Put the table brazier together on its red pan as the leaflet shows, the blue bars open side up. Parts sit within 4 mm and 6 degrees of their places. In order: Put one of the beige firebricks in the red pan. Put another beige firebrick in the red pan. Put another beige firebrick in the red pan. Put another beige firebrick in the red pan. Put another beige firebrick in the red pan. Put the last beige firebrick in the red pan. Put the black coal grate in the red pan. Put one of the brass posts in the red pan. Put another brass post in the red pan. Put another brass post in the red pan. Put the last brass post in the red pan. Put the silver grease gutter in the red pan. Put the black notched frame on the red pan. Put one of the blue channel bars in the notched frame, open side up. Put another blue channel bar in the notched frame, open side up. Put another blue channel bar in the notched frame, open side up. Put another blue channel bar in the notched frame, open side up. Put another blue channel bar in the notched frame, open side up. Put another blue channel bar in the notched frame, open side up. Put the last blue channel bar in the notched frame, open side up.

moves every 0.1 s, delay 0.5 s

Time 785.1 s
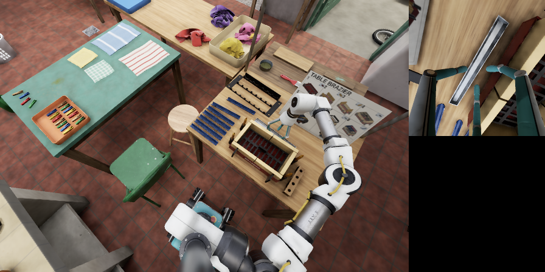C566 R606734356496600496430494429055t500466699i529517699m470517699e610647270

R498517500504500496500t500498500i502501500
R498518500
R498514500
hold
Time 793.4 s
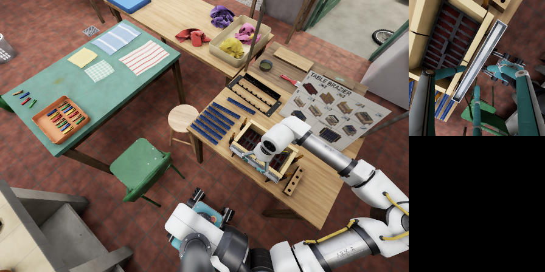C566 R561704304502600501436502423060t500463700i531518699m469519699e622621242

B548494556
B555494565
B559494569
B559495569
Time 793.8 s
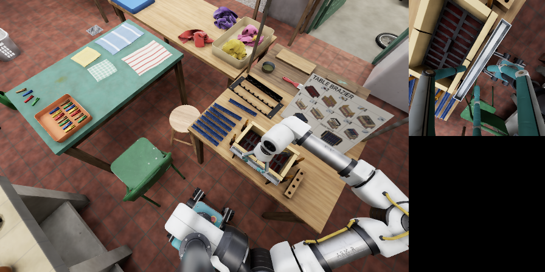C566 R561704305502600502436503423060t500463700i531518699m469519699e623621243

B555495565
B549496557
B539496546
B527497533
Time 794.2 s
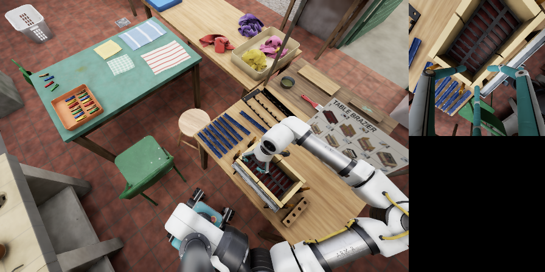C566 R560704304502600502436502423060t500463700i531518699m469519699e622621243

B513498517
hold
hold
hold
